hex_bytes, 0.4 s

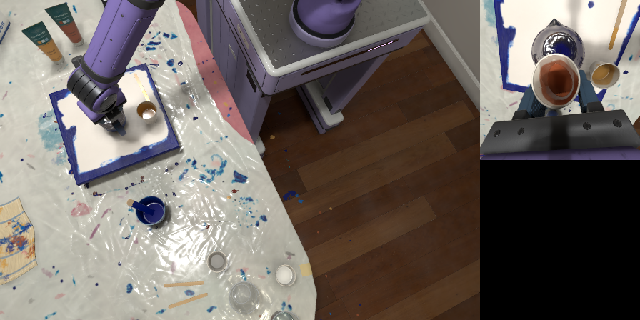R -288 779 364, -18 97 19, 73 0 69, 45. Camera 991, 7 95 29, 100 -7 0

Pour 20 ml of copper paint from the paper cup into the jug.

8228028117FABB27F58AE
